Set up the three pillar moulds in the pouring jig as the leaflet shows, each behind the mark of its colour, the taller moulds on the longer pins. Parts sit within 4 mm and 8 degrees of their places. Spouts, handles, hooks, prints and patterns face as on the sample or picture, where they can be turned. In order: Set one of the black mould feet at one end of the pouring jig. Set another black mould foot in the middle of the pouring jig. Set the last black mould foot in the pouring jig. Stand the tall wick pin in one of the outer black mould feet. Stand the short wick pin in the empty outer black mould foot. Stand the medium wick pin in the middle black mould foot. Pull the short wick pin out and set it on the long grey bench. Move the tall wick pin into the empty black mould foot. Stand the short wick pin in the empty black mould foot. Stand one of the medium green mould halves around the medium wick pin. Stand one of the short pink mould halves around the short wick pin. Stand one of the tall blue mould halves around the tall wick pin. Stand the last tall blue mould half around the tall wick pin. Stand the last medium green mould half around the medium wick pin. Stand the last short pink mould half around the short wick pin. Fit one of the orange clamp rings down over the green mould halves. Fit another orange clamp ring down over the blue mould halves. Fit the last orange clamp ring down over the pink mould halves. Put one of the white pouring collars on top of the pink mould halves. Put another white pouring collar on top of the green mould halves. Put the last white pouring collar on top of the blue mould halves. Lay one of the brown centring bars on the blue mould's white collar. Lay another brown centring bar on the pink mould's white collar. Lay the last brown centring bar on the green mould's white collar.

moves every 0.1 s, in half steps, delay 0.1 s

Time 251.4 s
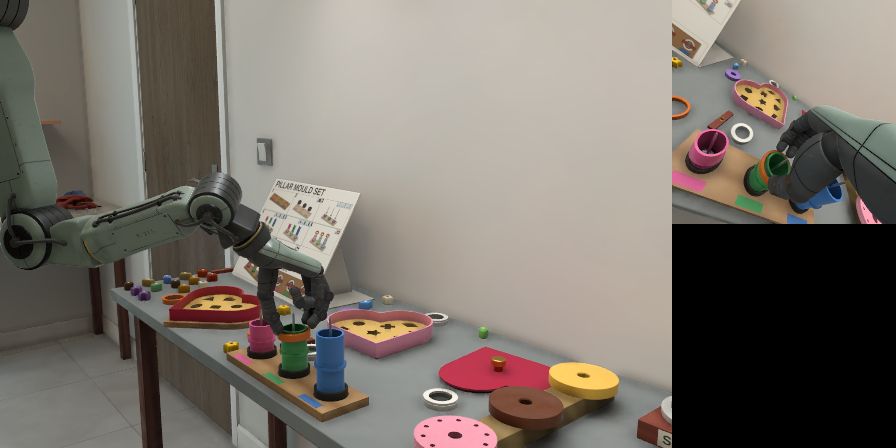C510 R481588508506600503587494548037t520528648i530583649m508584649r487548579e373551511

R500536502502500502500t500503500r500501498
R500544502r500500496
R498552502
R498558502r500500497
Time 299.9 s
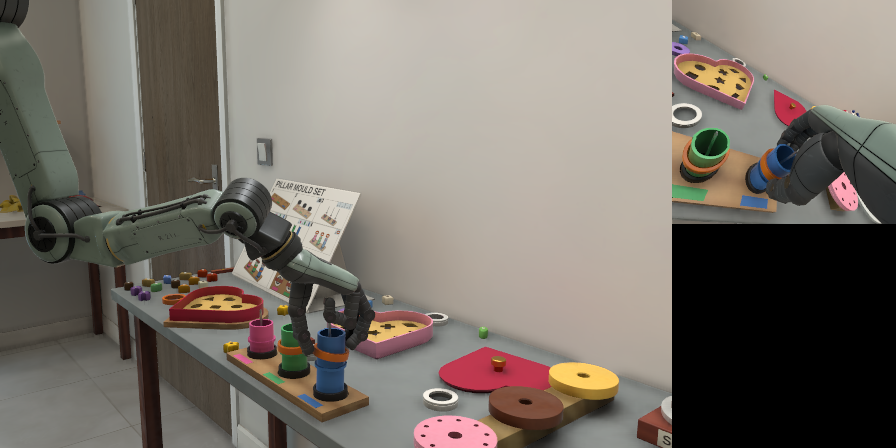C510 R496588486505600502594494533051t520521649i531591650m508589649r487550571e388546503

R500486500r500499506
Rm501501500r500500504
hold
hold
Rt500498500i499503500m500503500
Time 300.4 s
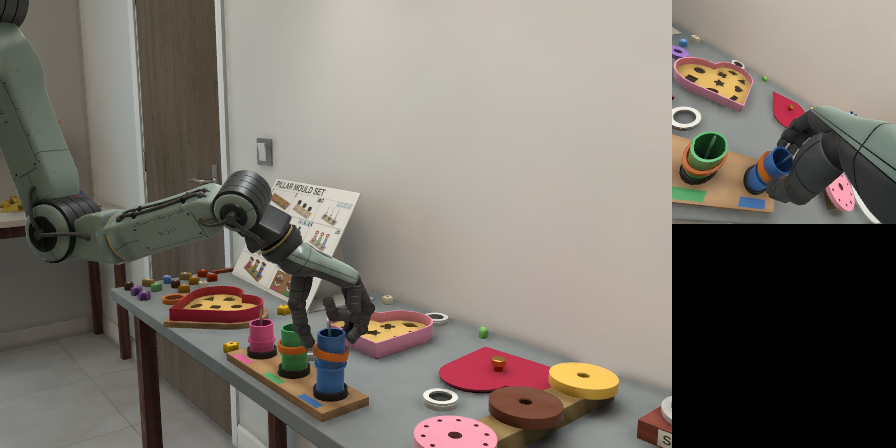C510 R496586486505600502594494533051t520521649i531591650m509591650r487549579e388546503

Rt500494500i499506500m500506500
hold
Rt500496500
hold
hold
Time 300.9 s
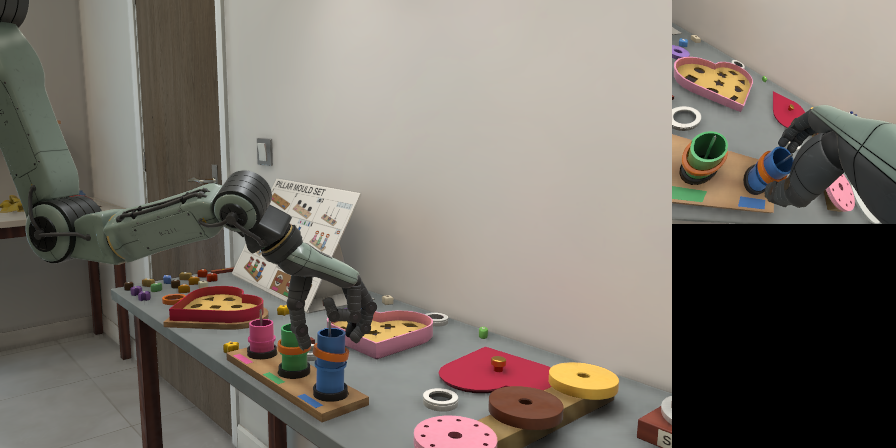C510 R496586486505600502594494533062t519515649i530596650m509597650r487549579e388546503

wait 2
R502504500499500504500
R504508501496500509500
R504510503496500511500
R504510503496500511500
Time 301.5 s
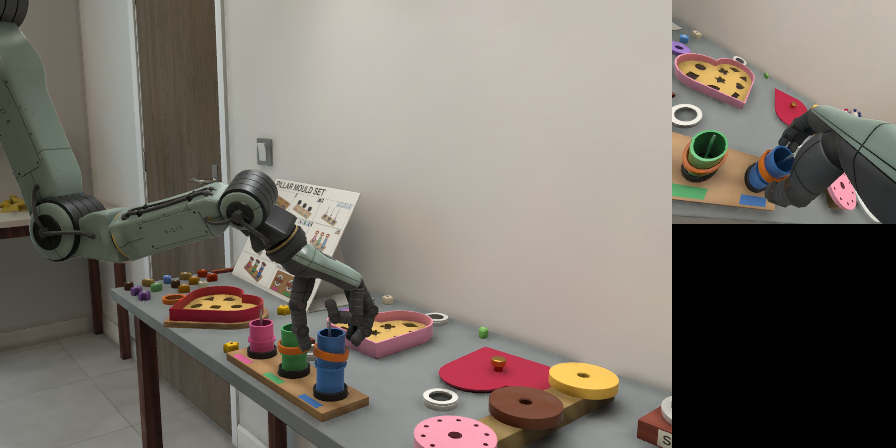C510 R497587486501600500594499533062t519515649i530596650m509597650r487549579e390545502

R505508503496502511500
R505508503496500511500
R504510503496500511500
R504510503496500511500
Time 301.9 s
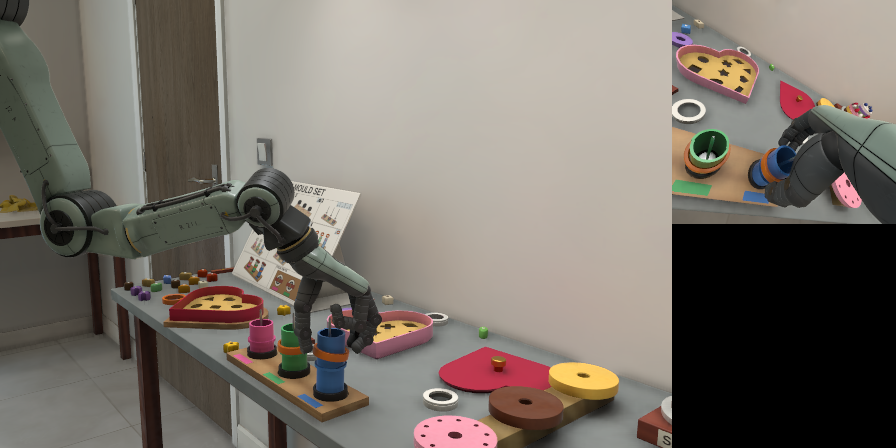C510 R497589486492600497594509533062t519515649i530596650m509597650r487549579e395543502

R504510503496500511500
R504508503496500507500
R502504500497500504500
R500500500500500502500
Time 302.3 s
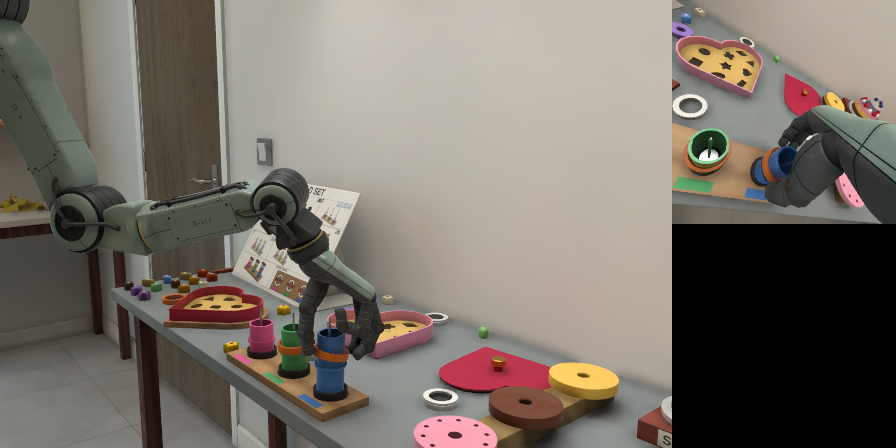C510 R498591487485599494593517532062t519515649i530596650m509597650r487549579e399541502

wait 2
Rt500503500i500498500m500498500
Rt500507500i500495500m500495500
Rt500510500i500491500m500492500
Rt500511500i500490500m500490500
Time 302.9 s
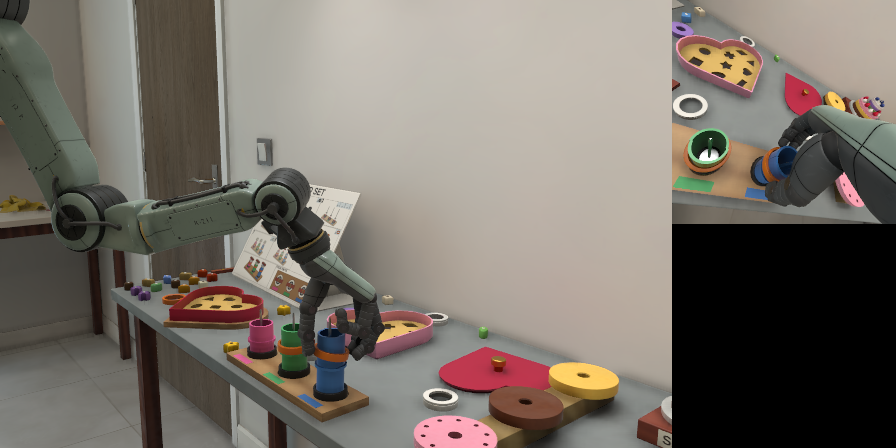C510 R498591487484599494593517532058t519518649i530595650m509595650r487549579e399541502

Rt500500499i500499499m500497500
Rt501512498i500495499m499496499r500500499
Rt502526494i499490498m499491497r500500496
Rt503536491i499484497m499486495
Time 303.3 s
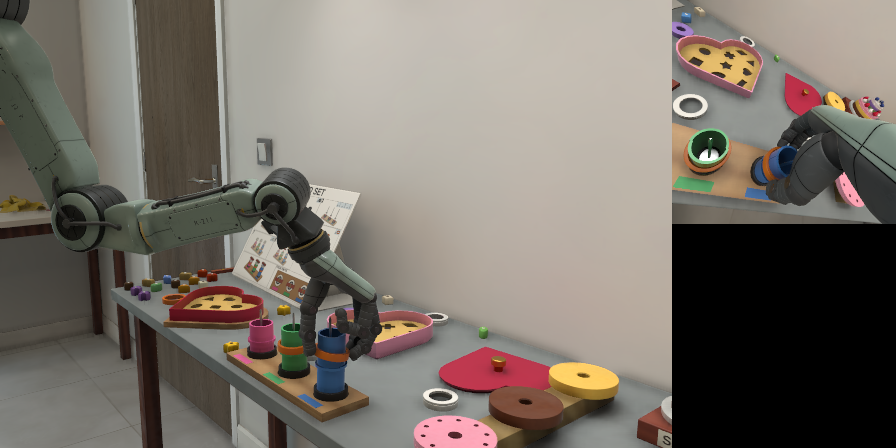C510 R498591487484599494593517532052t519520649i531591650m508590650r487549579e399541502

Rt503533491r500500496
Rt503534491i498481496m500483495r500500497
Rr500500497
Rr500501497
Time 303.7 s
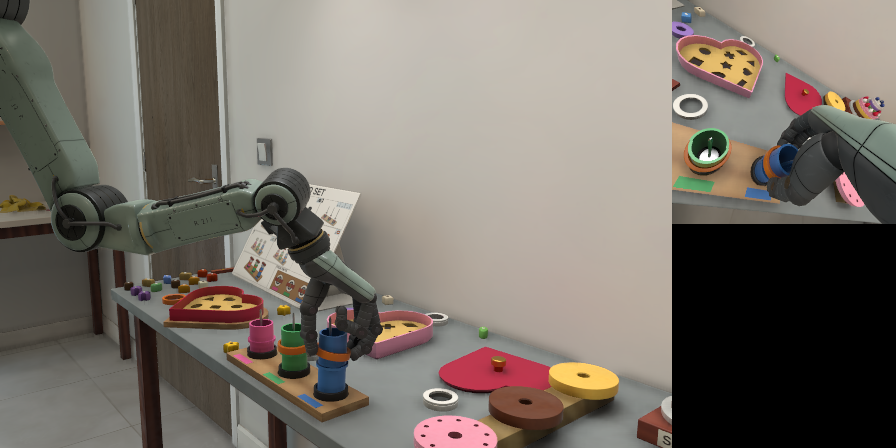C510 R498591487484599494593517532049t520523648i531591650m508590650r487549574e399541502

Rr500501497
hold
Rr500501497
hold
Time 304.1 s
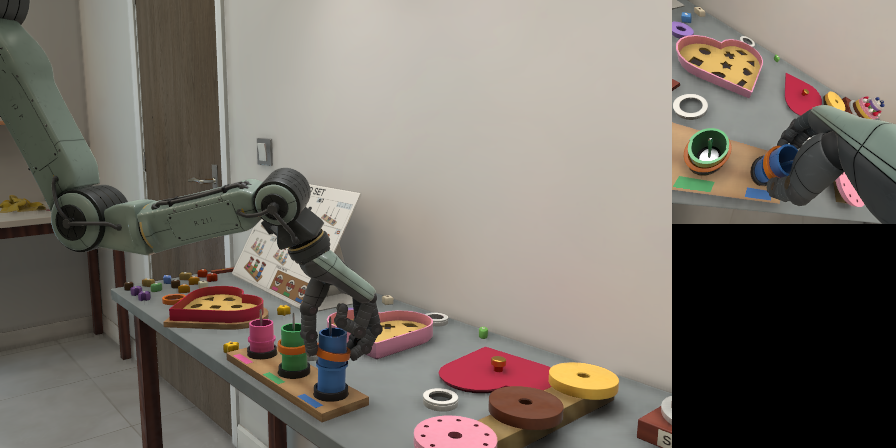C510 R498591487484599494593517532049t520522649i531591650m508590650r487550571e399541502

R498500500501500496500
R498500500504500493500r500501498
R498500500504500491500
R498502500504500491500
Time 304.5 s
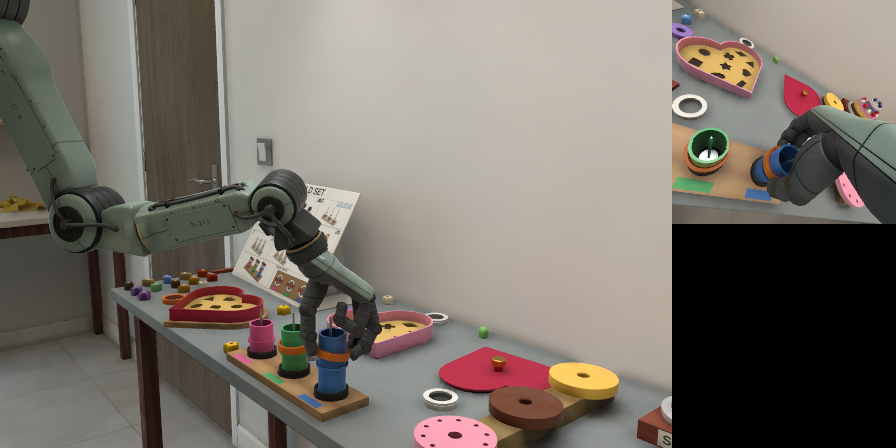C510 R498591487487599495594514532049t520522649i531591650m508590650r487551568e398542502

R500502500504500491500
R500502500504500491500
R498502500504500489500
R498504500504500489500
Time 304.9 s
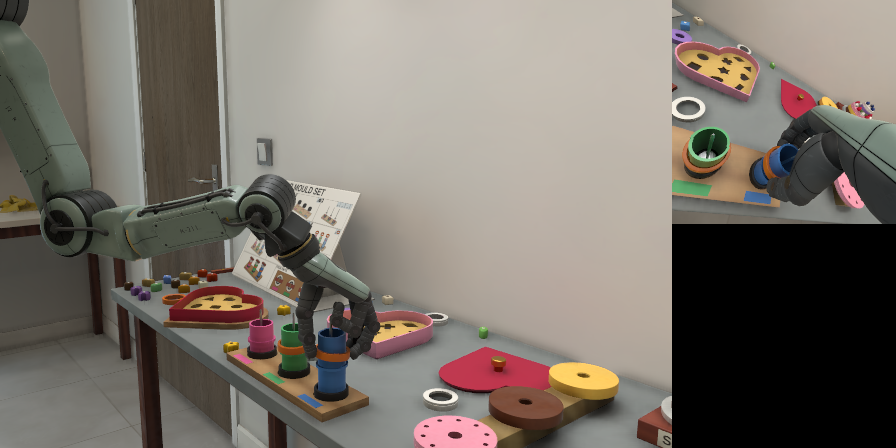C510 R498591487493600498594507533049t520522649i531590650m508590650r487551567e394543502

R498504500504500491500
R498504500502500492500
hold
hold
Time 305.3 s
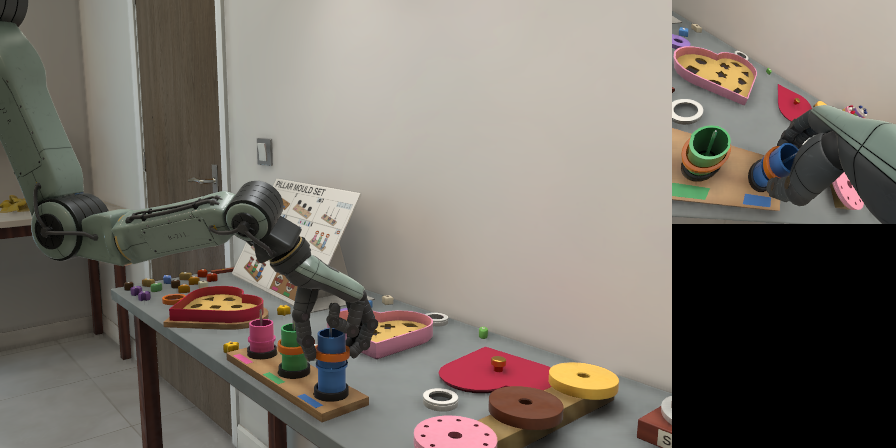C510 R497591486500600500594500533049t520522649i531590650m508590650r487551567e391545503

Rt502526495i498486498m500488497
Rt500509499i499495499m500496499
Rt500499500i500501500m500501500
hold
Ri500501500m500501500
Rt501500500i500501500m500501500
Rt500498500i500503500m500503500
